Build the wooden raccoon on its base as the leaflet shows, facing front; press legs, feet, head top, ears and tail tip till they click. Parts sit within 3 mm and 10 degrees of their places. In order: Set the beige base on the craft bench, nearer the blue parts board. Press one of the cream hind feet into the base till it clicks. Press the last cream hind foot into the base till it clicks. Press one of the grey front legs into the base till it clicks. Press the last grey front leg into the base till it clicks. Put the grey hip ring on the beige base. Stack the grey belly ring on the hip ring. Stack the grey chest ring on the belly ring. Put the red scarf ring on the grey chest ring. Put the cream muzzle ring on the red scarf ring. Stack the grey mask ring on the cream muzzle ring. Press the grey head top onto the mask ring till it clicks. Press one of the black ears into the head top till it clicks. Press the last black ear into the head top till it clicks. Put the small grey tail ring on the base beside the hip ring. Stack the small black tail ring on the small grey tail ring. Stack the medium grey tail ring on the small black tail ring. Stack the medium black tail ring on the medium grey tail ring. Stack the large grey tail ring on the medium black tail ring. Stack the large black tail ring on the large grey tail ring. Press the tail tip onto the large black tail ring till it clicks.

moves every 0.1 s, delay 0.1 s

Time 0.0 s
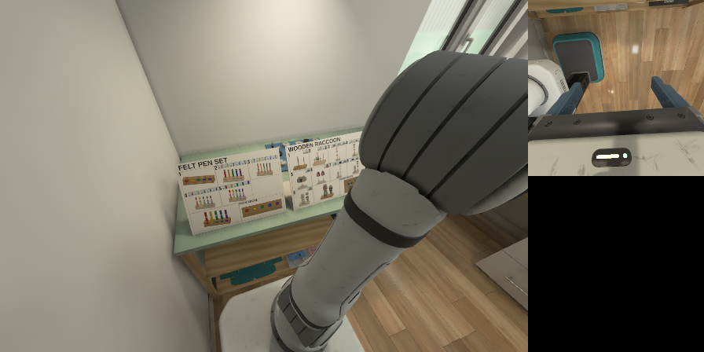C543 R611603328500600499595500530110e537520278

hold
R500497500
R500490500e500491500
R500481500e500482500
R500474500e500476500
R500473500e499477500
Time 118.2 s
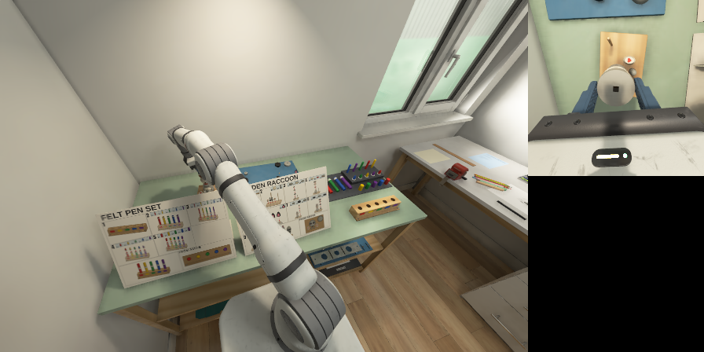C543 R428655418523597506527500404056e470579343

hold
hold
hold
R500507500
R500515500
R500518499
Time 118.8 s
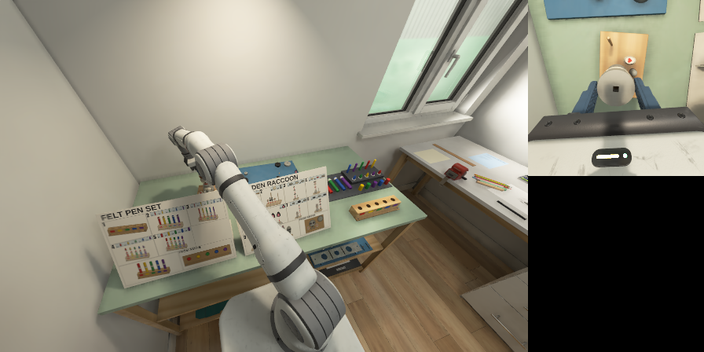C543 R428659418523597506527500404056e470580343

R500514500501500500510
R500507500501500500509
hold
hold
hold
hold
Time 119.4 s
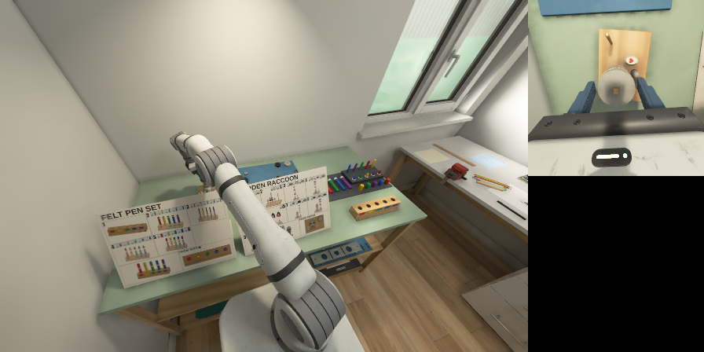C543 R428663418523597507527500404065e469581343

R502489499500501500500
R507479499500503501500
R524477497499512503500
R544485496499522506500
R560496495499529508500
R565502494500532509500
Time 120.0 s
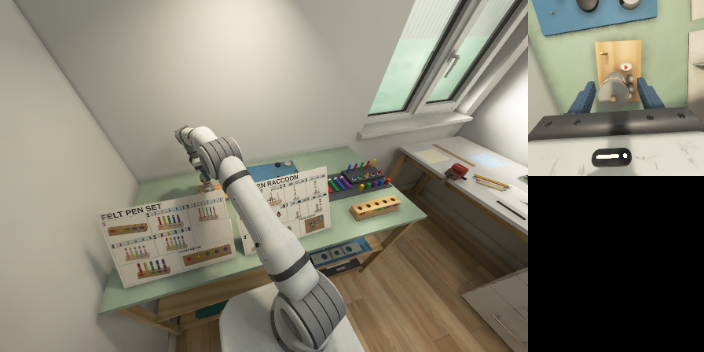C543 R439656417519598502506501400065e480567342

R563506493500532508500
R560509494501530508500
R554518495502527507500
R548527495503524505500
R536540497502518504500
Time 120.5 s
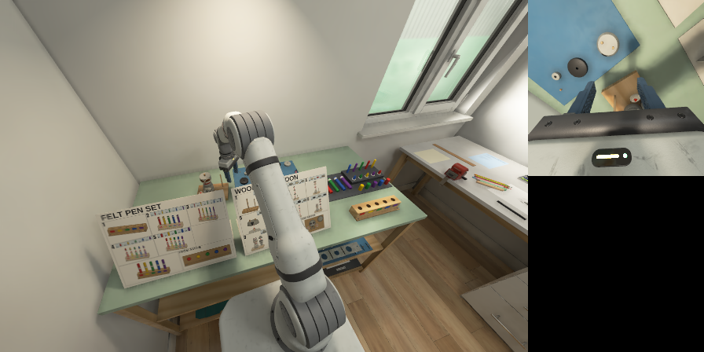C543 R467660414505600498460500408065e496555341

R524547498501512503500
R513544499501506501500
R505533499
R501518499
hold
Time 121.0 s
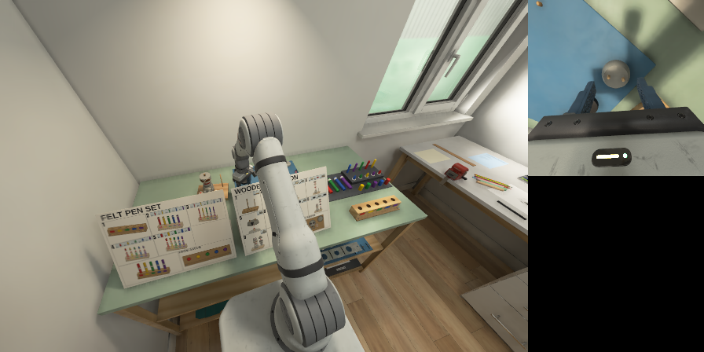C543 R478680412501600500443500418065e500560346

hold
hold
hold
R500508500
R500516500
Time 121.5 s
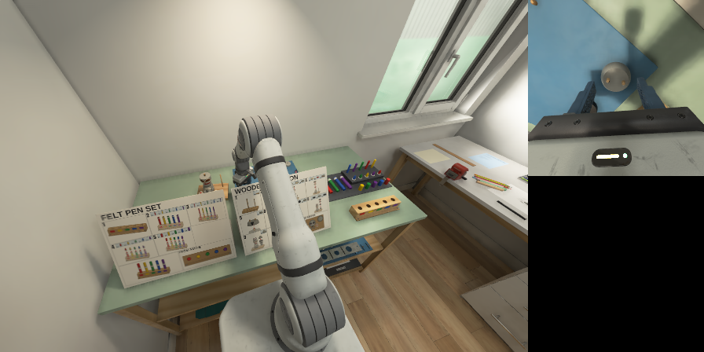C543 R478681412501600500444501417065e500561347

R500521500
R500519500
R500512499
hold
R500500500
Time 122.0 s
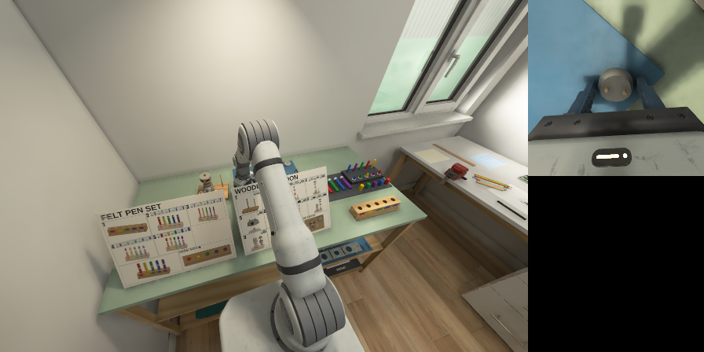C543 R478689412501600500444500417065e499565350

R500500500500500500481
hold
hold
hold
hold
